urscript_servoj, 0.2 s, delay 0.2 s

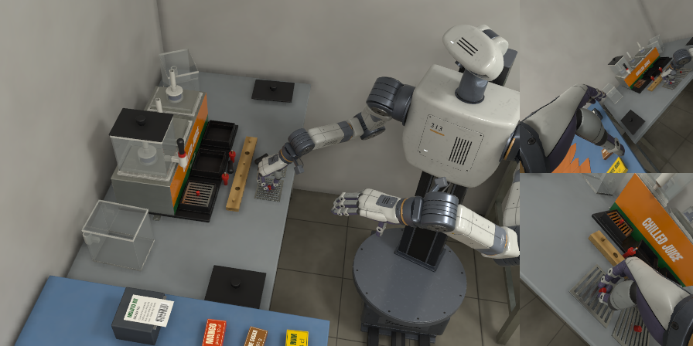R joints -34 13 42 129 12 -75 31, 258 -519 20, -1 -1 -100, 59 -81 0, 5, tips 15 34 125, 24 55 126, 6 54 126, -10 40 66, -21 39 60. L joints 84 7 -42 69 97 -82 -30, 573 -88 458, 0 -36 -93, 0 93 -36, 96, tips 15 12 123, 21 -106 124, 4 -106 125, -13 -107 122, -28 -104 102. Torso joints 620. Base. Camera 1433 153 1527, -59 -35 -73, -52 85 1
servoj([-0.5850, 0.2261, 0.7285, 2.2520, 0.2173, -1.3095, 0.5441]) # right
rq_move(241) # right
set_thumb([0.015, 0.034, 0.125]) # right
set_index([0.024, 0.055, 0.126]) # right
set_middle([0.006, 0.054, 0.126]) # right
set_ring([-0.010, 0.040, 0.066]) # right
set_little([-0.021, 0.039, 0.060]) # right
servoj([1.4741, 0.1285, -0.7324, 1.1995, 1.6880, -1.4261, -0.5320]) # left
rq_move(0) # left
set_thumb([0.015, 0.012, 0.123]) # left
set_index([0.021, -0.106, 0.124]) # left
set_middle([0.004, -0.106, 0.125]) # left
set_ring([-0.013, -0.107, 0.122]) # left
set_little([-0.028, -0.104, 0.102]) # left
set_torso([0.620])
set_base([0.000, 0.000, 0.0000])

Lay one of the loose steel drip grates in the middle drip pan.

servoj([-0.5837, 0.2379, 0.7431, 2.2760, 0.2326, -1.3430, 0.5452]) # right
rq_move(255) # right
set_thumb([0.016, 0.042, 0.122]) # right
set_index([0.023, 0.049, 0.124]) # right
set_middle([0.006, 0.051, 0.123]) # right
set_ring([-0.010, 0.040, 0.061]) # right
set_little([-0.020, 0.039, 0.057]) # right
servoj([1.4739, 0.1293, -0.7321, 1.2008, 1.6882, -1.4262, -0.5315]) # left
set_base([0.000, 0.000, 0.0004])
